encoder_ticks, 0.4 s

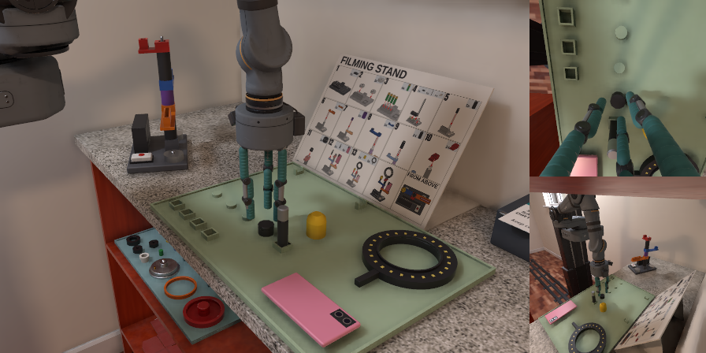R joints 69 -68 61 110 -1 10 39, 455 -154 941, 0 0 -100, 70 71 1, 43. Torso joints 974. Camera -2 -810 1386, 52 74 -43, 82 -57 -1
2839,1273,2741,3303,2037,2161,2497,43,974

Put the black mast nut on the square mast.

2834,1279,2800,3273,2052,2125,2499,43,974
